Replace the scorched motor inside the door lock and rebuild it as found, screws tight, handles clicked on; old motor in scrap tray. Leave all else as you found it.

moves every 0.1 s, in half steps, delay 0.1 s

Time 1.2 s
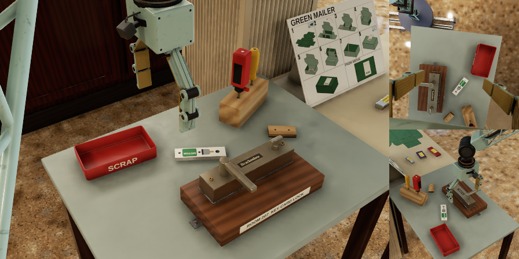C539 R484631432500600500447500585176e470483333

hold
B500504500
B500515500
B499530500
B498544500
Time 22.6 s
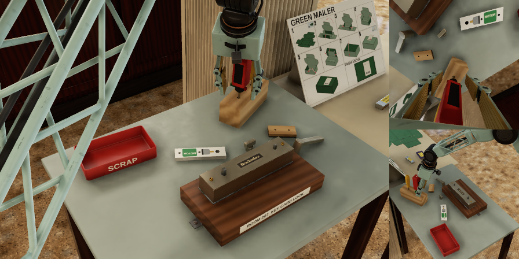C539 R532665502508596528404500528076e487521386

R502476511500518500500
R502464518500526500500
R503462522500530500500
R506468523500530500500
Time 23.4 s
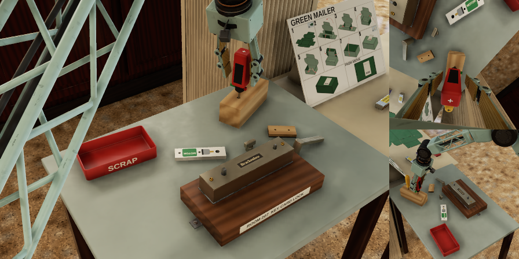C539 R533656508516596524416500554076e483522388

R500500500500500500500
hold
hold
R500500500500500500460
R500500500500500500460
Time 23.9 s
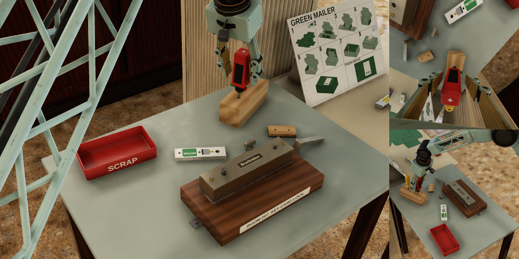C539 R533656508516596525416500555076e482521388

R500500500500500500460
R500500500500500500460
R500500500500500500460
R500500500500500500460
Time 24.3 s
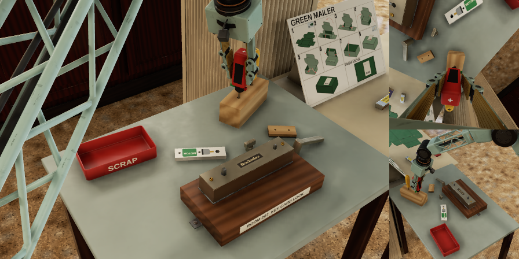C539 R533655508516596525416500555043e482521388

R500502500500500500490
R500502500500500500490
R500502500500500500490
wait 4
R500486500
R500468500
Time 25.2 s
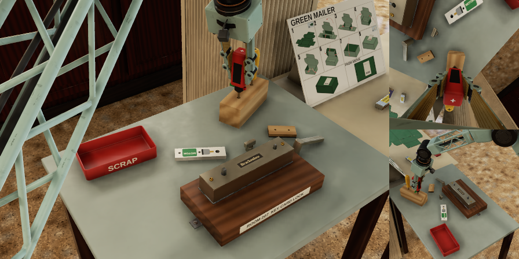C539 R533655508516596525416500555041e482521388

R500444500
R498432501
R500426500
R499422498
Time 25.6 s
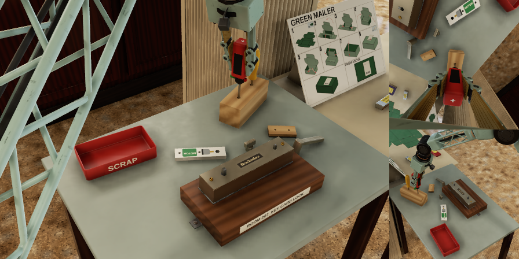C539 R533646508516596525416500555041e482517386

R497422481
R489428459
R481446429
R475472406
